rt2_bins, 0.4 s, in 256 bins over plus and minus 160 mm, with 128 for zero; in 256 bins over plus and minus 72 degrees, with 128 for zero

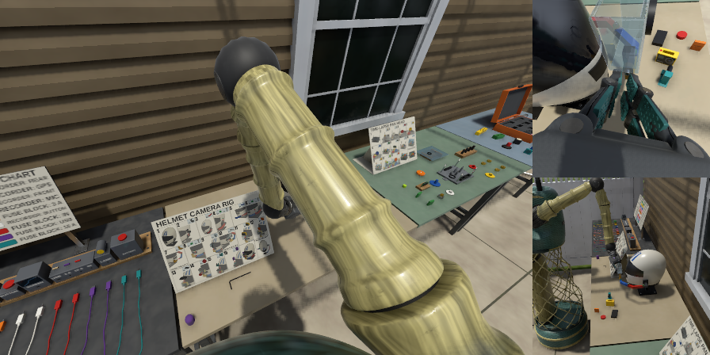R 701 -338 973, 37 -68 -63, -92 -18 -34, 11. Base. Head -15 40. Camera 132 -21 1684, 74 -20 -64, -26 -97 0

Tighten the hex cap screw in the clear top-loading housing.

0 131 128 129 136 88 127 255 128 128 128 128 128
